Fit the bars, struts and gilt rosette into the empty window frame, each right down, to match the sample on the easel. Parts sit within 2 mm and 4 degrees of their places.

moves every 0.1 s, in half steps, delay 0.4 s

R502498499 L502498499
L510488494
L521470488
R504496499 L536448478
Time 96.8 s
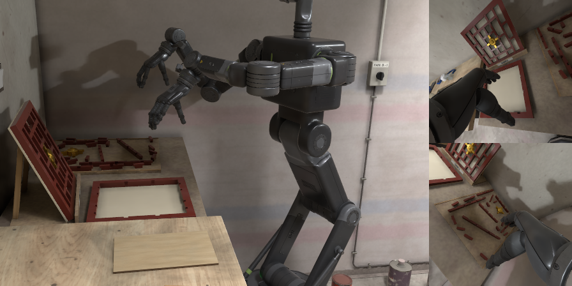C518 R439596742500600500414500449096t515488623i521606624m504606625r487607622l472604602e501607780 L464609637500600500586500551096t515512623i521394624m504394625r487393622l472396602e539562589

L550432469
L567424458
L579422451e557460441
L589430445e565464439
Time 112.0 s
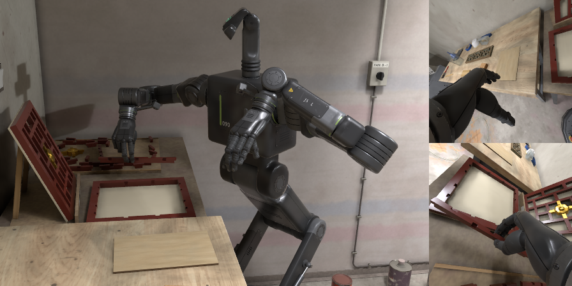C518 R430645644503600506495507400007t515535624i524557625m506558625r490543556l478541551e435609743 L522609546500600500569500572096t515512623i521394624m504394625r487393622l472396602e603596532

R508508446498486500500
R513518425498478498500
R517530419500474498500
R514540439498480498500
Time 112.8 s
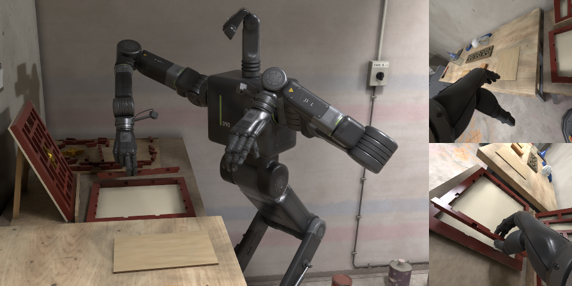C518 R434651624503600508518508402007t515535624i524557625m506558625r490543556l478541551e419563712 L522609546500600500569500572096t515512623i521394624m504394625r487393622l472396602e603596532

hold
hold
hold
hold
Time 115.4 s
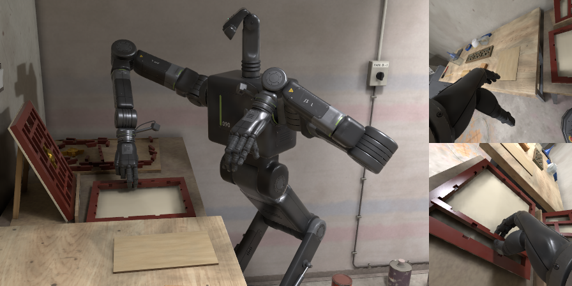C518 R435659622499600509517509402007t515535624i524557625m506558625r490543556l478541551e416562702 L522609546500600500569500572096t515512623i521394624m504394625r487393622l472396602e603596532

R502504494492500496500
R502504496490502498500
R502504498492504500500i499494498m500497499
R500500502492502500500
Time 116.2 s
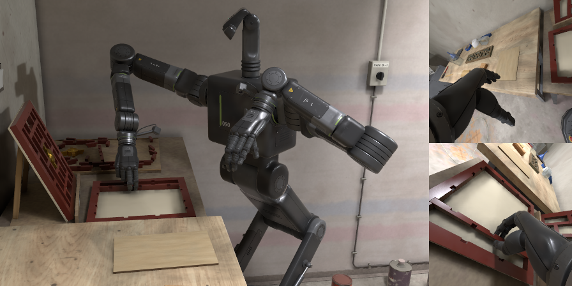C518 R435661620500600502516502401007t515533625i524555625m506556624r490543556l478541551e414567703 L522609546500600500569500572096t515512623i521394624m504394625r487393622l472396602e603596532

hold
Rt501511497i498494498m500496498
R500500500t500504499i499498499m500499499
Rt500499500i500501500m500501500
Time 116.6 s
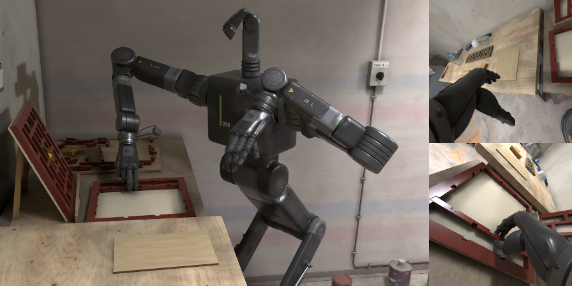C518 R435661621499600498516498401007t515535624i524557625m506558625r490543556l478541551e415570708 L522609546500600500569500572096t515512623i521394624m504394625r487393622l472396602e603596532

R500498502t500499500i501501500m500501500
Rt500498500i501502500m500502500
R500492500t500498500i500502500m500503500
R500476502t500496500i500504500m500504500
R496456506m500503500
R481444525t500498500i500503500r500499502l501498503e527458541
R466440545502498500500r500498506l501498505e535500587
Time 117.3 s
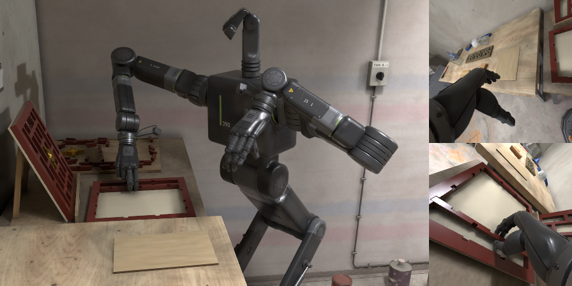C518 R435661621500600498516498401011t515533625i524559626m506560625r490543556l478541551e415569708 L522609546500600500569500572096t515512623i521394624m504394625r487393622l472396602e603596532

R458450559502496500500r500499504l500499504
R458466561r500497504l500500502
R460478559502496500500r500499505l500500502
R460484557502496500500
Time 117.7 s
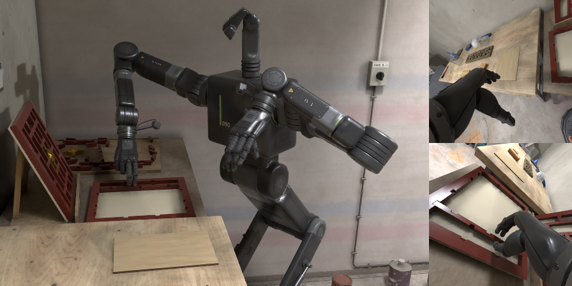C518 R434655623499600498516498401019t514529625i524563626m506563625r490543556l478541551e418564711 L522609546500600500569500572096t515512623i521394624m504394625r487393622l472396602e603596532

R458488559502494500500r500501503e542678565
R454492564l500500502
R447498574504496500500r500500501
R441502582504496500500
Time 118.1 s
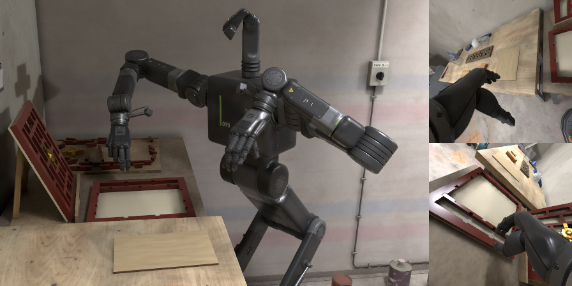C518 R426647634499600498518498402019t514529625i524564626m506563625r490540563l478540556e425576732 L522609546500600500569500572096t515512623i521394624m504394625r487393622l472396602e603596532

R429512598506494500500l501500501
R429524600506496500500
R435538590506496500500
R454544566504496500500
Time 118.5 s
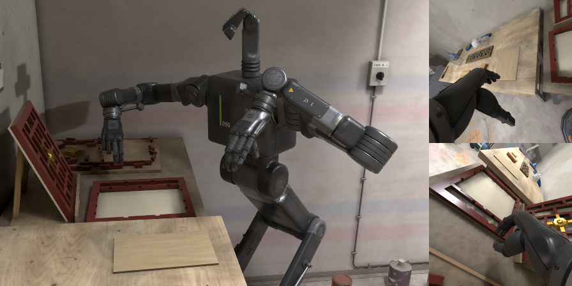C518 R417645646500600497521498402019t514529625i524564626m506563625r490540566l478539558e434609742 L522609546500600500569500572096t515512623i521394624m504394625r487393622l472396602e603596532

R473546537
R490534514
hold
hold
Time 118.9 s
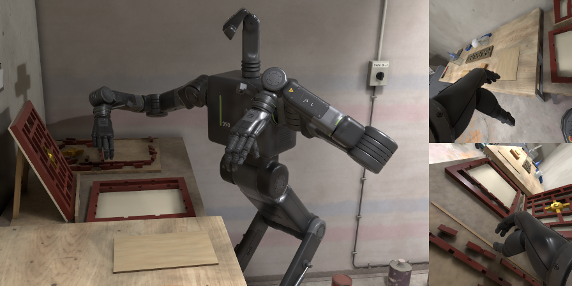C518 R405649663500600499525499403019t514529625i524564626m506563625r490540566l479539559e442620744 L522609546500600500569500572096t515512623i521394624m504394625r487393622l472396602e603596532

R500500500
hold
hold
hold
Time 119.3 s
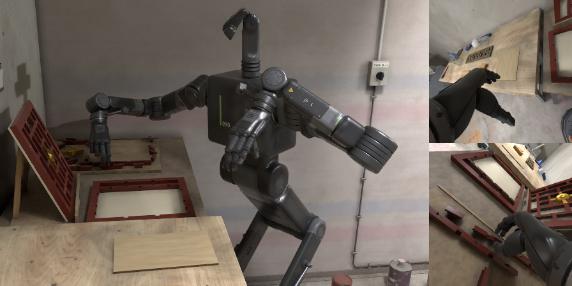C518 R401656668500600500526500404019t514529625i524564626m506563625r490540566l479539559e444623744 L522609546500600500569500572096t515512623i521394624m504394625r487393622l472396602e603596532

R500512500500502500500
R500526500
R500530500502502500500
R500520498
hold
R500502498
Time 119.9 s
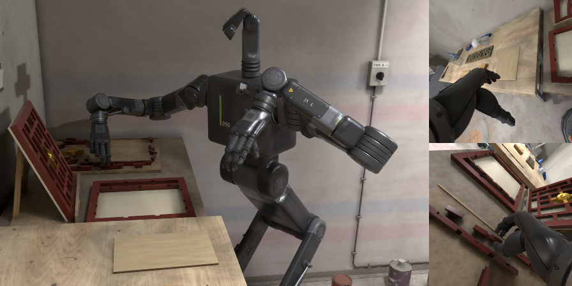C518 R401656669500600500526500403019t514529625i524564626m506563625r490540566l479539559e444623745 L522609546500600500569500572096t515512623i521394624m504394625r487393622l472396602e603596532

hold
hold
hold
hold
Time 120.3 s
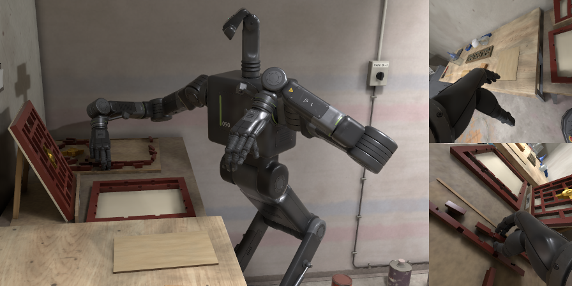C518 R401661669500600501525501403019t514529625i524564626m506563625r490540566l479539559e445624745 L522609546500600500569500572096t515512623i521394624m504394625r487393622l472396602e603596532

R502498498
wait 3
Rt501506500i499494500m500496501
hold
Rt500506500i500494500m500495500
Rt500505500i500494500m500494500
Rt500500499i500499500m500494500
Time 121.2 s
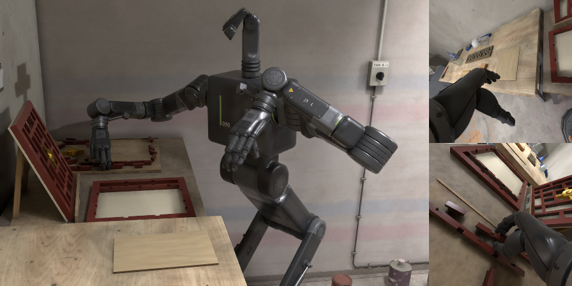C518 R401661669500600501525501403019t514529625i524563626m506563625r490540566l479539559e445624745 L522609546500600500569500572096t515512623i521394624m504394625r487393622l472396602e603596532

Rt500505498i499497498m500498498
Rt501511496i499496498m500498497r500500498l500500499
R500500498t501516495i499494498m500497497r500500497l500500497
Rm500495498l501500497
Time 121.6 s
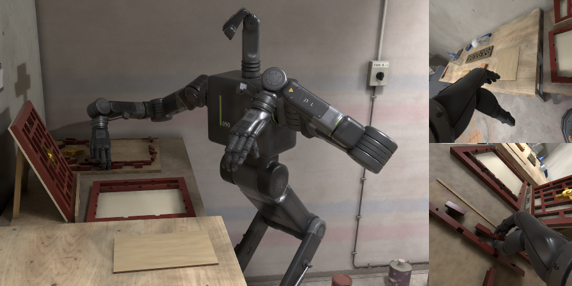C518 R401661669500600501525501403009t515534625i524557626m506558626r490540566l479539559e445624745 L522609546500600500569500572096t515512623i521394624m504394625r487393622l472396602e603596532

Ri499493497m500494497r500500497
Rt502512496r500500497l501501498
Rm499493497l500500498
Ri498493498r500500497l500500498
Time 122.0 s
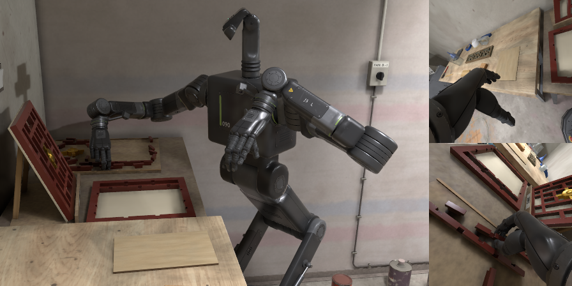C518 R401661669500600501525501403007t515536624i524558626m506559625r490540564l479539557e445624745 L522609546500600500569500572096t515512623i521394624m504394625r487393622l472396602e603596532

Rt502513496l500500498
Rm500494498r500501497l500501498
hold
R500496498
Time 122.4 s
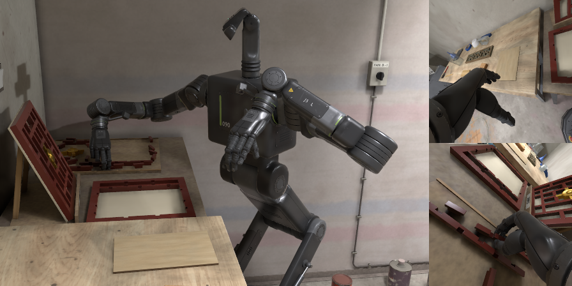C518 R401661669500600501525501403007t515535624i524557625m506558625r490540561l479540555e445624744 L522609546500600500569500572096t515512623i521394624m504394625r487393622l472396602e603596532

R500492498r500501498l500501499
R500478498
R500464498
R500446510500508500500r499501499l500500499
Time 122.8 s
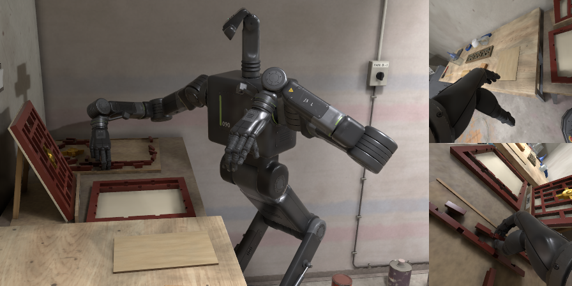C518 R401661669500600501525501403007t515535624i524557626m507558625r490541558l479541552e445624744 L522609546500600500569500572096t515512623i521394624m504394625r487393622l472396602e603596532

R505434530500522500500
R512440554500540500500
R515458576500556500500
R517478585500564500500
